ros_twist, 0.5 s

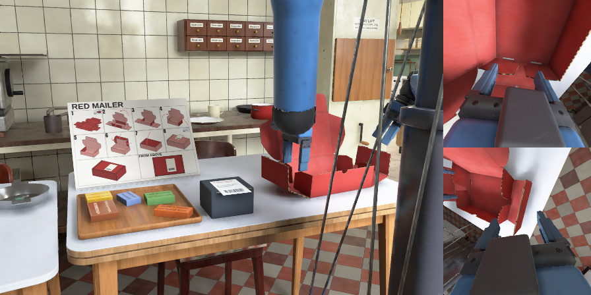R 474 -305 902, 9 50 -86, 52 -76 -38, 82. L 438 32 847, 4 1 -100, -99 -13 -4, 80. Base. Camera -668 563 1165, 94 -25 -22, -26 -97 0

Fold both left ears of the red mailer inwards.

right_twist: {linear: {x: 0.052, y: -0.011, z: -0.038}, angular: {x: 0.48, y: 0.47, z: -0.68}}
right_gripper: {position: 0.082}
left_twist: {linear: {x: 0.000, y: 0.000, z: 0.000}, angular: {x: 0.00, y: 0.00, z: 0.00}}
left_gripper: {position: 0.081}
cmd_vel: {linear: {x: 0.000, y: 0.000}, angular: {z: 0.000}}
